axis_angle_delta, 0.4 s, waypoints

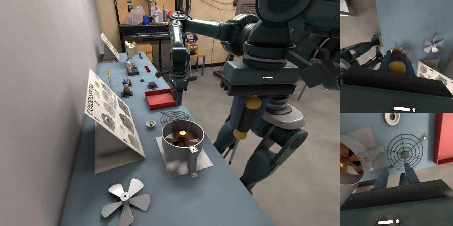R 400 -138 143, 1 0 -100, -4 -100 0, 44. L 411 270 312, 0 0 -100, 96 -28 0, 29. Base. Camera 637 464 508, -26 -79 -56, -95 32 0

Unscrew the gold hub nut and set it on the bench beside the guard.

right position: 2.5 10.0 4.4; rotation: 0.00 0.00 -1.00 30.1
left position: 0.0 0.0 0.0; rotation: -0.13 0.01 0.99 0.5; gripper: 0.0
base: 0.0 0.0 0.0
